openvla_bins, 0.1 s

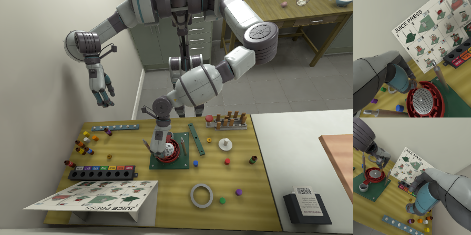R -323 -94 781, 13 56 82, -2 83 -56, 41, tips 21 27 153, 34 89 154, 9 88 155. L -74 175 789, 11 61 78, 17 -79 59, 0, tips 23 -45 153, 26 -67 156, 9 -56 78. Base. Camera 899, -13 -55 -82

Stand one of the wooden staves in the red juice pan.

128 128 128 128 128 128 87 128 128 128 128 128 128 128 128 128 128 128 128 128 128 128 1 128 128 128 128 128 128 128 128 128 128 128 128
